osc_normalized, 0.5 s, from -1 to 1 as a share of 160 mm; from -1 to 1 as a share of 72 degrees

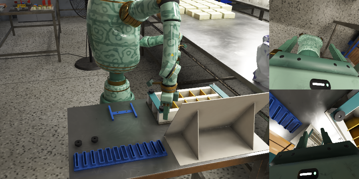R 101 -668 914, 0 1 -100, 47 88 0, 44. L 412 13 836, 0 0 -100, 0 -100 0, 110. Base. Camera -272 -1558 1545, 22 85 -47, 97 -25 1

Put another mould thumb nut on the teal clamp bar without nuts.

[-0.587, 0.044, -0.005, 0.000, -0.003, 0.521, 0.20, 0.000, 0.000, 0.000, 0.000, 0.000, 0.000, -1.00, 0.000, 0.000, 0.000]
